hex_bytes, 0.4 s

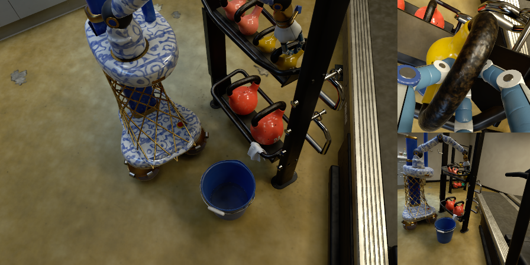R 261 879 922, 29 95 9, 43 -5 -90, 5, tips 0 -16 146, 8 7 148, -4 2 146. Camera 1804, -8 83 55, 100 10 0

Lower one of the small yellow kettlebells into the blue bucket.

8017FE8008008007FFDAA8008C178071B7737248D7790744
